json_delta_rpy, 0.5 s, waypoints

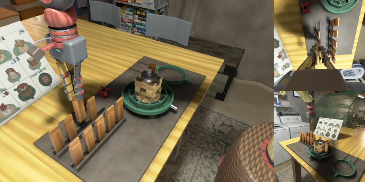R 613 317 186, 1 1 -100, -99 -13 -1, 9. Camera 196 548 558, 49 -60 -63, -76 -64 2

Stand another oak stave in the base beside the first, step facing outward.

{"arm": {"position": {"x": -2.3, "y": -60.4, "z": 86.3}, "rotation": {"roll": -0.5, "pitch": 0.0, "yaw": -7.0}, "grip": 0.00}}
